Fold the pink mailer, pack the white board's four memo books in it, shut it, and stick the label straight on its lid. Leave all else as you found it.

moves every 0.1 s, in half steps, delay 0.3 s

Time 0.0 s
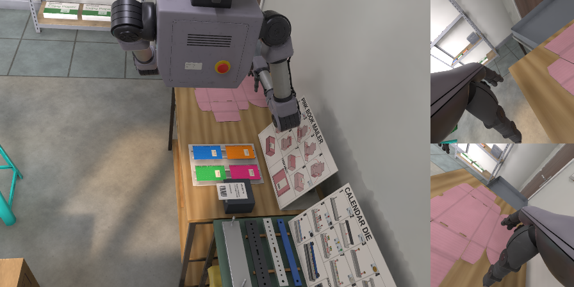C547 R587765602500600500486500599096t515488623i526605624m505606625r484606622l460602603e602722498 L482784648499600500515500401096t515512623i526395624m505394625r484394622l460398603e468714546

hold
B500501498
B501505493
B503510487
B505515480
B506520473
B507524466
B508528460
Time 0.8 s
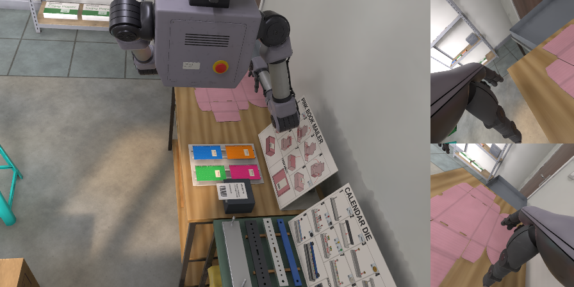C547 R587765600500600500489500599096t515488623i526605624m505606625r484606622l460602603e598722495 L483784649499600500512500401096t515512623i526395624m505394625r484394622l460398603e466714549

B510533454
B512537449
B514540443
B514543439
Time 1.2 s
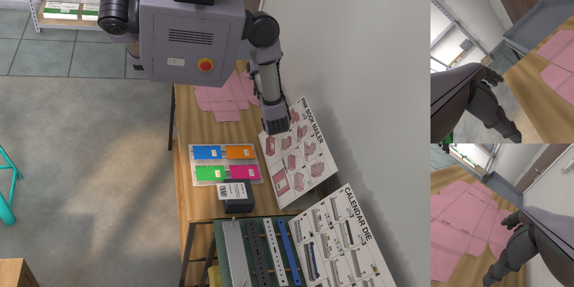C547 R587765594500600500499500600096t515488623i526605624m505606625r484606622l460602603e585722488 L489784654499600500501500400096t515512623i526395624m505394625r484394622l460398603e460714556

B515546435
B517550429
B518552427
B519555422
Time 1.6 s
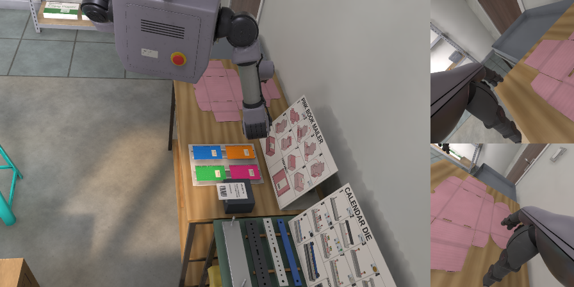C547 R585764584500600500517500599096t515488623i526605624m505606625r484606622l460602603e562722479 L499784660499600500483500401096t515512623i526395624m505394625r484394622l460398603e453714570

B519556421
B520556420
B520557419
B521560415
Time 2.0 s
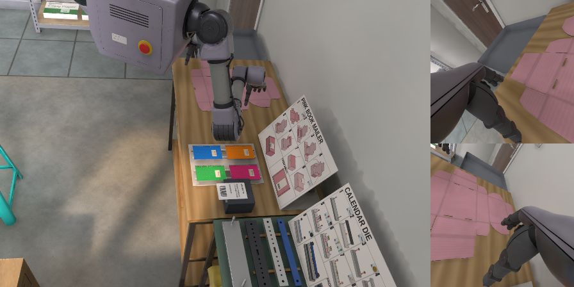C547 R578765571500600500539500592096t515488623i526605624m505606625r484606622l460602603e533722474 L513784665499600501461500408096t515512623i526395624m505394625r484394622l460398603e447714588

B521559416
B521558417
B521558417
B520557419
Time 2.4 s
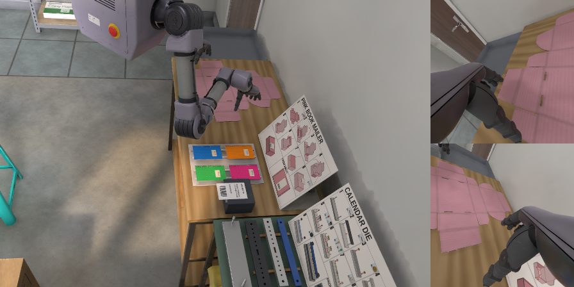C547 R569765560500600500561500579096t515488623i526605624m505606625r484606622l460602603e501722477 L529784667499600501440500420096t515512623i526395624m505394625r484394622l460398603e446714609

B519556421
B519555422
B518553425
B517551429
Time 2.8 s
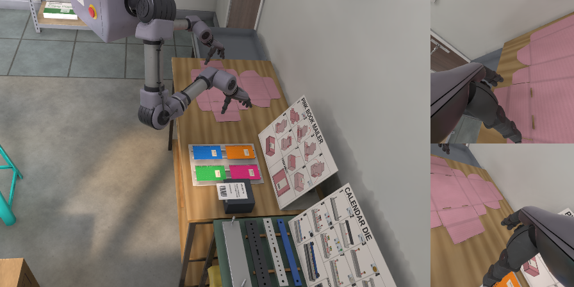C547 R559765552500600500577500564096t515488623i526605624m505606625r484606622l460602603e478722485 L543784666499600501424500436096t515512623i526395624m505394625r484394622l460398603e449714624

B516547434
B515544438
B513540443
B512537448
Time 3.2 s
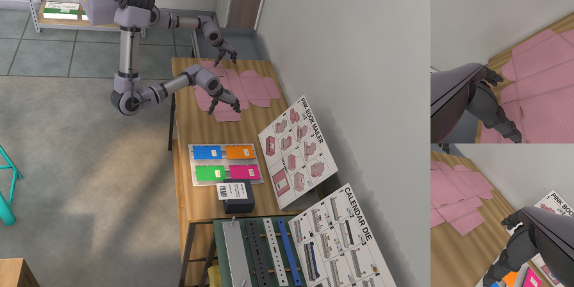C547 R545765546500600500591500542096t515488623i526605624m505606625r484606622l460602603e447722504 L559784660499600501410500457096t515512623i526395624m505394625r484394622l460398603e459714646

B510533453
B509530458
B508525465
B506520471
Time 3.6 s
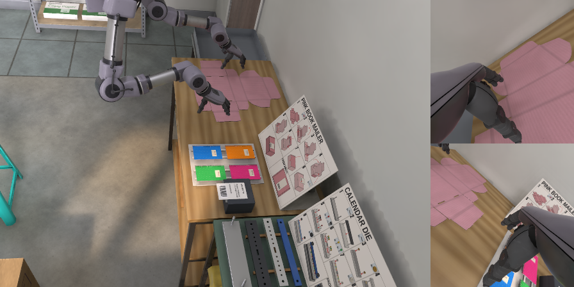C547 R535765544500600500597500526096t515488623i526605624m505606625r484606622l460602603e432722519 L568784654500600501404500473096t515512623i526395624m505394625r484394622l460398603e467714657

B504516478
B503511484
B502506491
hold
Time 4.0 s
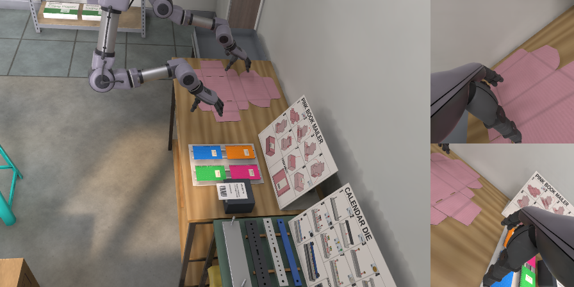C547 R529765544500600500599500516096t515488623i526605624m505606625r484606622l460602603e425722528 L573784650500600501401500483096t515512623i526395624m505394625r484394622l460398603e472714662

hold
hold
hold
R535470506505498476500 L508504550507486487500
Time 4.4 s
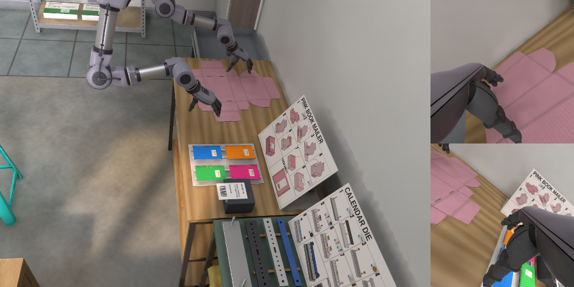C547 R528765543500600500599500514096t515488623i526605624m505606625r484606622l460602603e424722529 L574784648500600501401500485096t515512623i526395624m505394625r484394622l460398603e473714663

R566438510510496450500 L513508599517472472500
R568422513512494443500 L510508621520470467500
R562414515512494443500 L508500625520472464500
R551412517510492444500 L500492626521476461500
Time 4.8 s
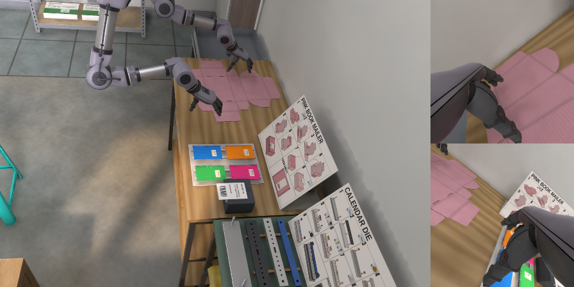C547 R534760544512599502598488515096t515488623i526605624m505606625r484606622l460602603e423721528 L576784656506600505403507478096t515512623i526395624m505394625r484394622l460398603e470716665

R539410518512488446500 L493486629521480461500
R525410519511486449500 L481482633521482461500
R515414519510486454500 L476474629519484463500
R507420520508484458500 L467464631520486464500
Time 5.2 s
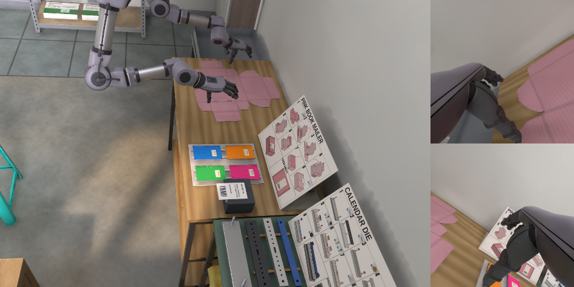C547 R548741548551585512583448517096t515488623i526605624m505606625r484606622l460602603e423719524 L578783684530592523415537463096t515512623i526395624m505394625r484394622l460398603e463721672

R500428520506484462500 L459452634522488463500
R493440518504486469500 L455438625522492463500
R490450513502486473500 L453426614522498463500
R489456511500486477500 L454414598522504463500
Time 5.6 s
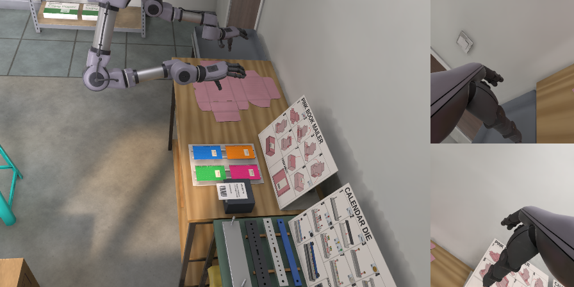C547 R551722553573563525560423521096t515488623i526605624m505606625r484606622l460602603e423717519 L572776713550577540433564462096t515512623i526395624m505394625r484394622l460398603e453725681

R487458513500486480500 L456402584522510463500
R482458516501484482500 L457394563522518466500
R477460523501482484500 L458388540521526469500
R470460530500478487500 L458388514519534473500
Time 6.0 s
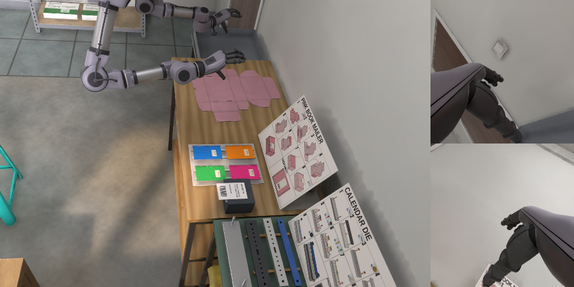C547 R549710556581548533542413526096t515488623i526605624m505606625r484606622l460602603e423714515 L563759736569553549453584474096t515512623i526395624m505394625r484394622l460398603e441726690

R465464540498474491500 L462394494517538479500
R460472546496472495500 L464402470516542485500
R453482551494470499500 L462410451514548492500
R449494549491468502500 L460426435513548500500
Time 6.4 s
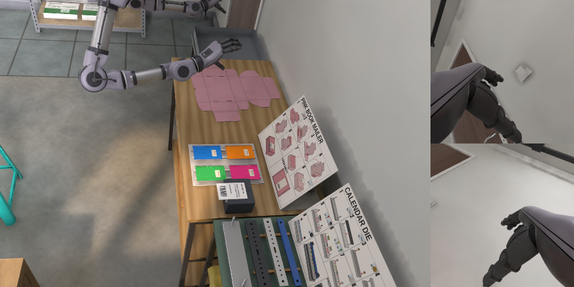C547 R543701562580540546528409531096t515488623i526605624m505606625r484606622l460602603e423710510 L555734743587531538468595496096t515512623i526395624m505394625r484394622l460398603e428725699

R448502550489468506500 L460438422513548507500
R447512546486470511500 L458458412511548514500
R446522544484470515500 L454472407510546523500
R445532537483472518500 L450490405509542528500
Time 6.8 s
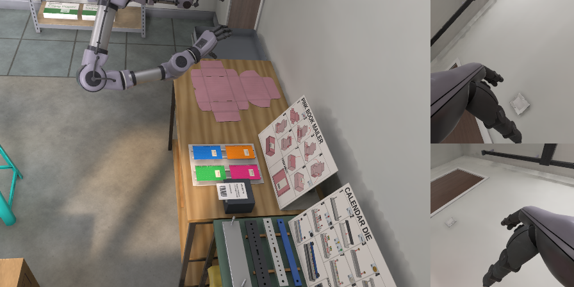C547 R532698574568543560519411542096t515488623i526605624m505606625r484606622l460602603e423707506 L547716730596526509472595516096t515512623i526395624m505394625r484394622l460398603e417721708

R446540534480474520500 L444502404510540533500
R447546526477478523500 L441516409511534534500
R449552519474482525500 L439526413511530537500
R453556511474486525500 L434536417509526538500
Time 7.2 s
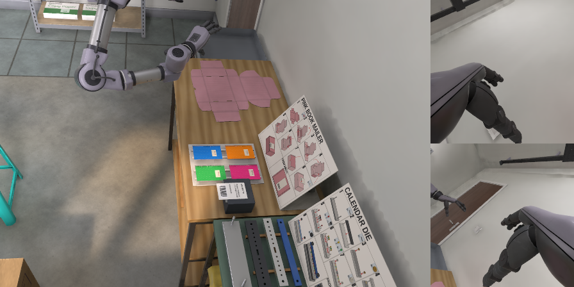C547 R521703582551555566519418554096t515488623i526605624m505606625r484606622l460602603e423704502 L538711711590541485465588531096t515512623i526395624m505394625r484394622l460398603e409717715

R458558504473490523500 L430542425510524540500
R462562496471494525500 L423548433513522540500
R467562490469500526500 L422554444513518540500
R472562483470504523500 L420558455514514542500
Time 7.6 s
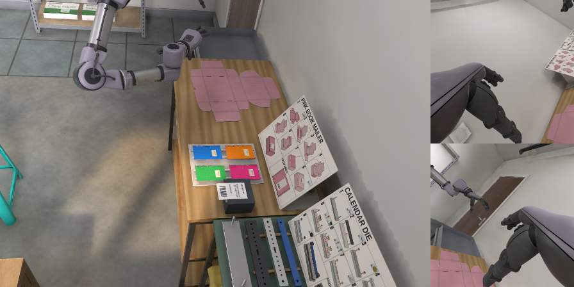C547 R508717587529576557524436573096t515488623i526605624m505606625r484606622l460602603e425699497 L522719689568567471449572548096t515512623i526395624m505394625r484394622l460398603e400707725

R477562477470508520500 L419560464517510542500
R485560474471512517500 L423558478518506539500
R490556467472516516500 L423558488519504538500
R498552464473520513500 L427554500521500537500
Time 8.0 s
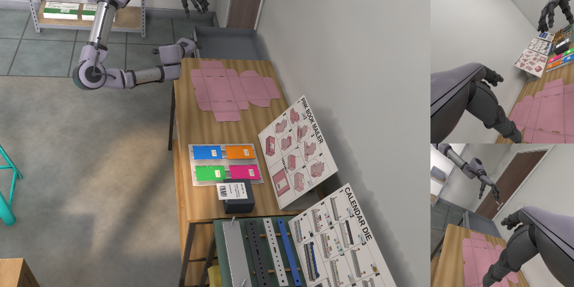C547 R500731583515591538534459585096t515488623i526605624m505606625r484606622l460602603e426695494 L504732678541587474437548561096t515512623i526395624m505394625r484394622l460398603e395699731

R502548463474520509500 L438546507520496533500
R503528478485514504500 L463526508512496519500
L487508503
R500500500
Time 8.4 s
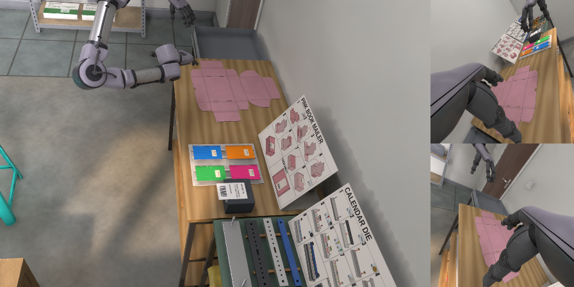C547 R498744575508598516549482585096t515488623i526605624m505606625r484606622l460602603e427693492 L487744677516598487428520566096t515512623i526395624m505394625r484394622l460398603e393693736

R500500500
hold
R500506500e500508500 L502506499e502510499
R500520500e501522502 L502520499e502524499
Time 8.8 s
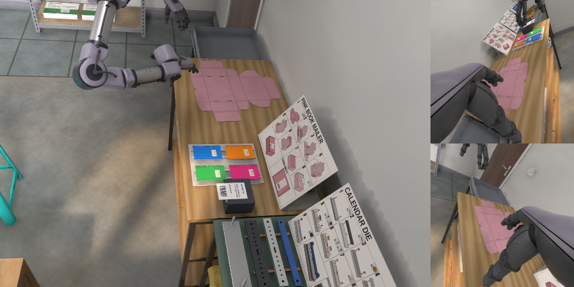C547 R499746573508599512553486584096t515488623i526605624m505606625r484606622l460602603e427692491 L484747677511599491426514566096t515512623i526395624m505394625r484394622l460398603e393692736

R500532500e502534499 L500532500e503534500
R500542500e500544503 L500542500e500542497
R500552500e493554510 L500552500e496554488
R500550500e494550509 L500550500e497550490
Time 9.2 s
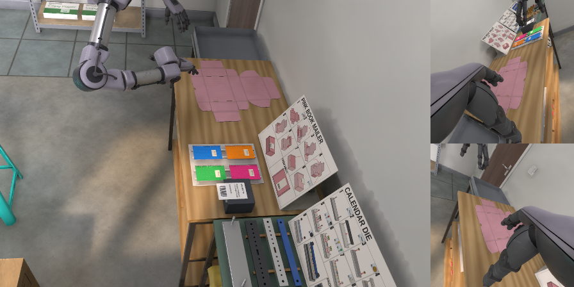C547 R499751573508599512553486584096t515488623i526605624m505606625r484606622l460602603e427696492 L484751677511599490426514566096t515512623i526395624m505394625r484394622l460398603e393696736

R500544500e498546504 L500544500e500546497
R500538500e502540499 L500538500e501540502
R500540500e502540499 L500540500e501540502
R500542500e500542500 L500542500e500542500
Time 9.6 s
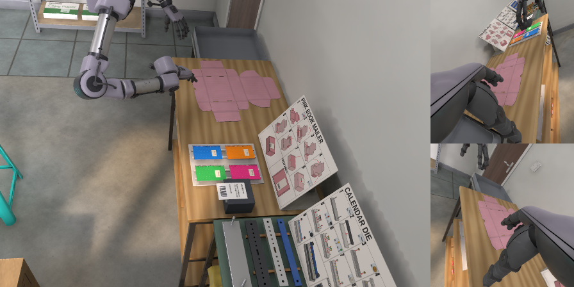C547 R499760573508599512553486584096t515488623i526605624m505606625r484606622l460602603e426705493 L484760677511599490426514566096t515512623i526395624m505394625r484394622l460398603e392705734

R500542500e500544500 L500542500e501544502
R500540500e502540499 L500540500e501540502
R500542500e500542500 L500542500e500542500
R500542500e500542500 L500542500e500542500
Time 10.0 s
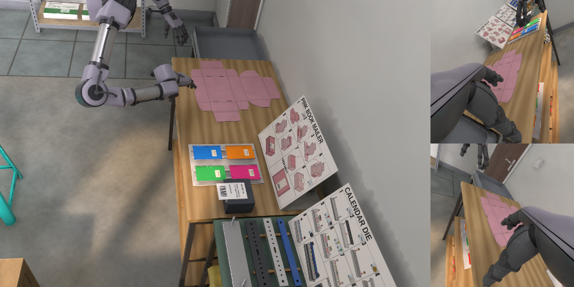C547 R499771573508599512552486584096t515488623i526605624m505606625r484606622l460602603e426716493 L484771677511599490426514566096t515512623i526395624m505394625r484394622l460398603e392716734

R500538500e503538498 L500538500e502540503
R500530500e510530490 L500530500e507530512
R500516500e510518490 L500516500e507518512
hold
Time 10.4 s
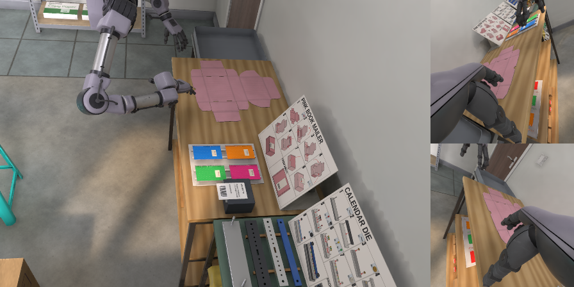C547 R499780573508599512553486584096t515488623i526605624m505606625r484606622l460602603e426725493 L484780677511599490426514566096t515512623i526395624m505394625r484394622l460398603e392726735

hold
hold
hold
hold
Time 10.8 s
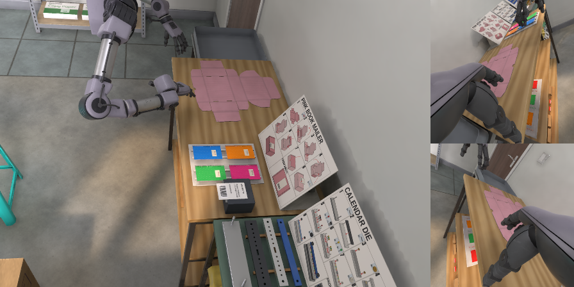C547 R499782573508599512552486584096t515488623i526605624m505606625r484606622l460602603e427727491 L484782677511599490426514566096t515512623i526395624m505394625r484394622l460398603e393727736

Lt503498501i500498499
Lt530479502i501490496m500493499r500498499
Lt555449491i503474485m500482496r499488496l499496498
Lt553423470i504467477m500469489r498480491l498490493
Lt518414455i503474478m500469485r497468480l496484486
Lt488436462m500475483l496484485
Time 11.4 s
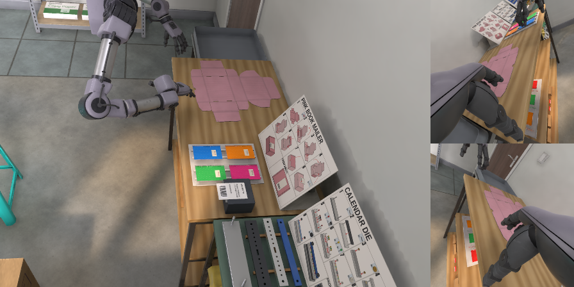C547 R499782573508599512552486584096t515488623i526605624m505606625r484606622l460602603e427727491 L484782677511599490426514566096t525507625i526393624m505392625r484393621l460398603e393727736

Lr499487489l497488488
Lt485488494m500493493r500496495l499495494
Lt493495498r500497497l500498497
Rt504502501i500502499 Lt495497499m500498498
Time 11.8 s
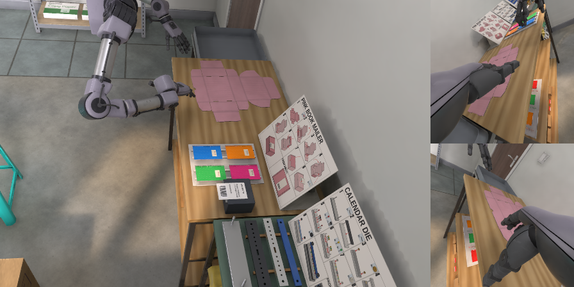C547 R499782573508599512552486584096t515488623i526605624m505606625r484606622l460602603e427727491 L484782677511599490426514566034t569405578i530361602m505351607r480359602l457382590e393728736

Rt530521502i501510496m500507499r500502499 Lt496498499
Rt555551491i503526485m500518496r499512496l499504498 Lt501500499r500500499
Rt553577470i504533477m500531489r498520491l498510493 Lt499499499r500499498
Rt518586455i503526478m500531485r497532480l496516486 Lr500500499
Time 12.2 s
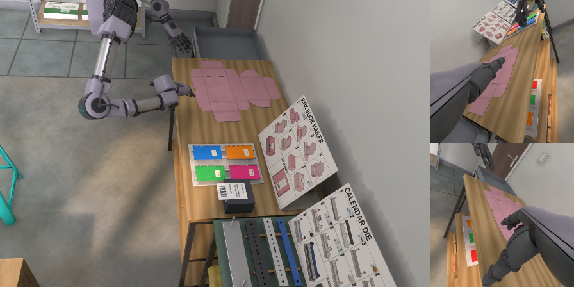C547 R499782573508599512552486584096t516488623i526606624m505606625r484606622l460602603e427727491 L484782677511599490426514566029t558397575i530360601m505347602r480355598l456378585e393728736

Rt487565462m500522486l496516485 Lt498499500
Rm500511491l497512488 Lr500501501
Rm500508492r499505494l499505494
Rt491506498l500502497
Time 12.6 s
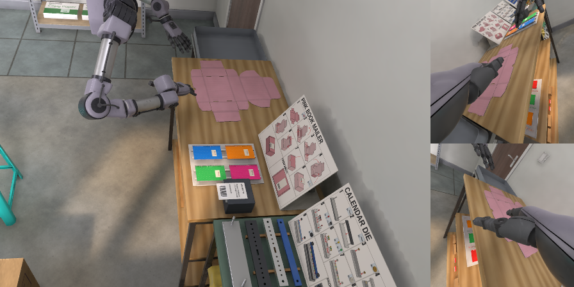C547 R499782573508599512553486584045t578581587i530638604m505642612r481636607l458614594e427727491 L484782677511599490426514566028t556396574i530360601m505346602r480355597l456378585e393728736

R523504497495500504500 L519506511504500505500
R570514489484502509500 L558514533513500513500
R612518485477502513500 L593518550519498518500
R629516484475502514500 L606516553519498521500
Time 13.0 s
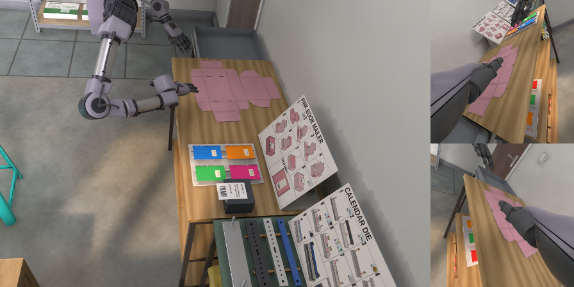C547 R499782573508599512552486584029t559602575i530640601m505652603r480644598l456621586e427727491 L484782677511599490426514566028t556396574i530360601m505346602r480356597l456378585e393728736

R625516485477502515500 L602516551519498521500
R619518487477502515500 L598518549517498519500
R621520490475502514500 L602520548519498521500
R624518491477502513500 L604518547520498520500
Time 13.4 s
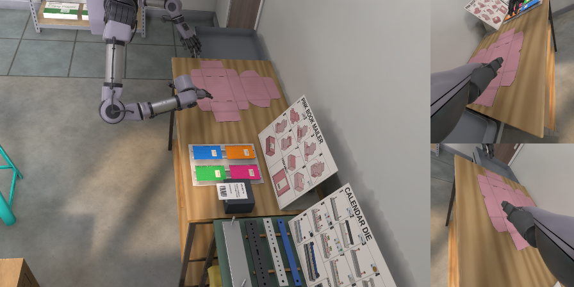C547 R522786569498600496554505584028t555604575i530640601m505653602r480645597l456622585e448750513 L503786688496600503425495566028t556396574i530360601m505346602r480356597l456378585e416748724

R624518488477502513500 L604518547520498520500
R626520490475502514500 L605520545520498520500
R604516494479500511500 L588516536517498515500
R550506497 L542506518
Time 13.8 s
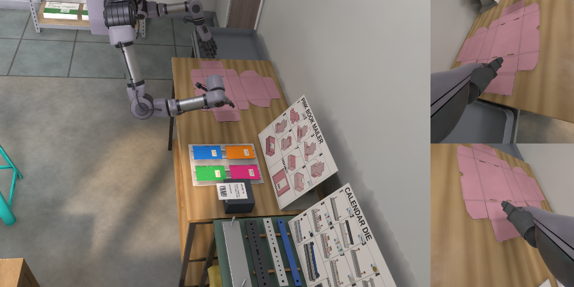C547 R545790567487597481554523581028t555604575i530640601m505653602r480645597l456622585e468754529 L522790698482597515426477563028t556396574i530360601m505346602r480356597l456378585e437753715

R505506496497500500500 L504506505503500500500
L491506502
hold
hold
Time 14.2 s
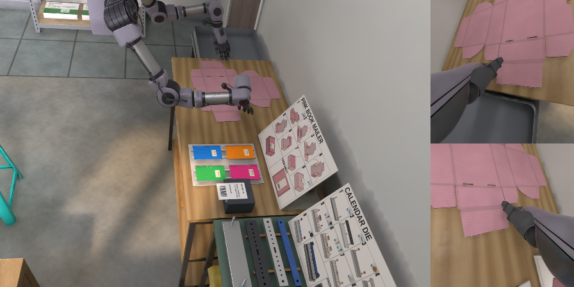C547 R566792565478592469551538577028t555604575i530640601m505653602r480645597l456622585e489747542 L539792706471593524429462559028t556396574i530360601m505346602r480356597l456378585e459749708

R502500499
R500502497
L500500500
R503498500
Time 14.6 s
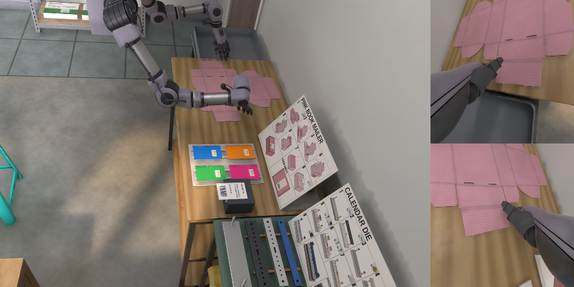C547 R565793565479593468551538577028t555604575i530640601m505653602r480645597l456622585e488747542 L539793706471593524429462559028t556396574i530360601m505346602r480356597l456378585e459749708

hold
hold
R502522499 L501520502
R503540500 L503540500
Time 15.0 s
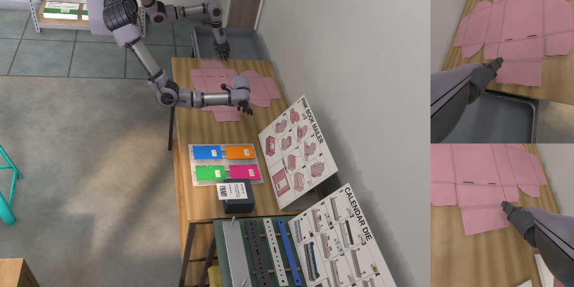C547 R565793565479593468552538577028t555604575i530640601m505653602r480645597l456622585e489747542 L539793706471593524429462559028t556396574i530360601m505346602r480356597l456378585e459749708

R501538502 L502538499
R500524500 L500524500
R493512498 L494512499
R485504497 L485504497
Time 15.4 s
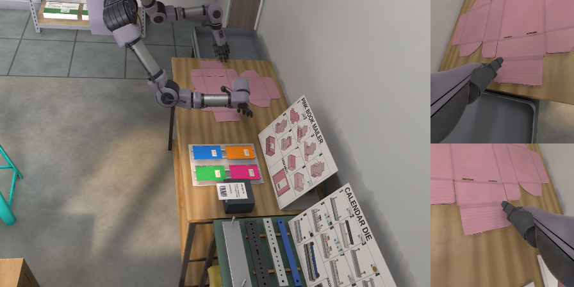C547 R565798565479592468551538577028t555604575i530640601m505653602r480645597l456622585e489747543 L539798706471592524429462559028t556396574i530360601m505346602r480356597l456378585e459750707

R471504495 L474502495
R462502494 L465502494
R456502491 L460502493m500502502
R451502492m500499502 L455502494
